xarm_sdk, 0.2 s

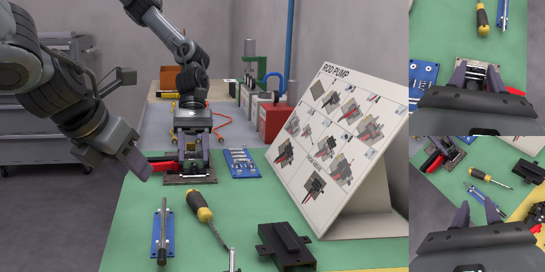R 264 -253 144, 42 49 -77, 76 -65 0, 36. L 377 17 54, -3 -64 -77, -100 1 3, 46. Base. Camera 328 -848 388, 8 95 -31, 100 -9 0
right.set_servo_cartesian([264.1, -252.6, 144.1, -179.9, -40.1, 49.7])
right.set_gripper_position(323)
left.set_servo_cartesian([376.8, 17.4, 53.7, 177.9, -40.0, -89.1])
left.set_gripper_position(416)
base.move(0.0, 0.0, 0.0)

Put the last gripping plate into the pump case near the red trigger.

right.set_servo_cartesian([264.8, -252.7, 144.3, -180.0, -40.1, 49.7])
left.set_servo_cartesian([380.4, 18.6, 50.6, 172.2, -40.0, -85.5])
left.set_gripper_position(326)
base.move(0.0, 0.1, 0.0)
